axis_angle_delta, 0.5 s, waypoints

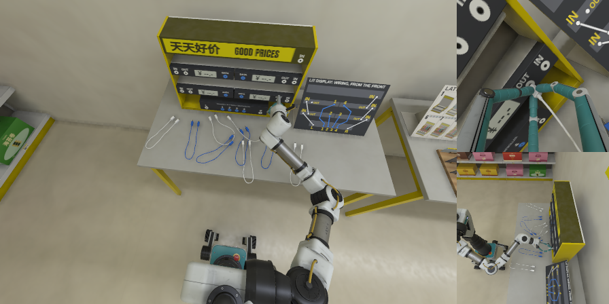R 884 -167 176, 87 -8 -48, -49 -14 -86, 6, tips 0 -4 198, 10 7 199, -10 7 198. Base. Camera 147 2 960, 45 7 -89, 14 -99 0

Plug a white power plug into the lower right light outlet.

position: 0.8 -0.3 0.0; rotation: 1.00 0.02 0.00 10.3; gripper: 3.4; thumb: 0.0 1.2 -0.5; index: -4.0 -1.6 -2.1; middle: 4.0 -1.5 -2.1
base: 0.0 0.0 0.0
